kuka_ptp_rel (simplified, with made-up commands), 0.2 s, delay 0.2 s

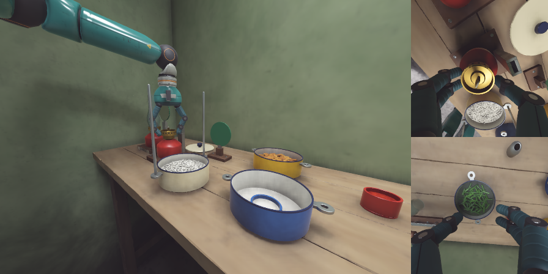R joints 112 79 -70 115 104 -93 -27, 455 -220 945, -1 0 -100, 0 100 0, 56, tips 0 -37 145, 12 36 146, -12 36 146. L joints 117 93 -95 95 -76 80 -15, 510 414 887, -1 1 -100, 76 -65 -1, 51, tips 0 33 146, 12 -37 147, -12 -34 147. Torso joints 386. Base. Camera 174 50 965, 83 52 -20, 54 -84 0

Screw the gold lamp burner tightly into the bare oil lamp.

R: PTP_REL {A1 0.12, A2 0.02, A3 0.06, A4 -0.03, A5 0.07, A6 -0.10, A7 0.00}
R: GRIP(56.2)
L: PTP_REL {A1 1.32, A2 0.27, A3 -1.48, A4 0.54, A5 -0.08, A6 -0.54, A7 -23.78}
L: GRIP(32.2)
L: SET_thumb({thumb_x 0.0, thumb_y -5.0, thumb_z -1.6})
L: SET_index({index_x 0.0, index_y 4.0, index_z -1.0})
L: SET_middle({middle_x 0.0, middle_y 5.7, middle_z -1.6})
